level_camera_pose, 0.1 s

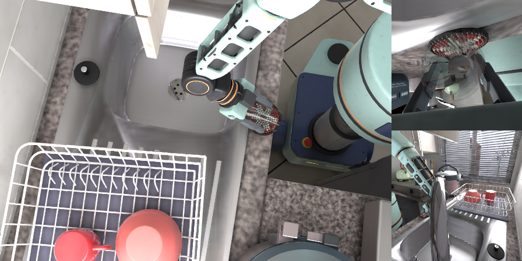R 173 960 265, 72 65 -26, 34 0 94, 58. Camera 988, 0 97 24, 100 0 0
R543740316572565474534500594058

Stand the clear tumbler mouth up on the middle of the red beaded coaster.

R543737316565573477534500594048
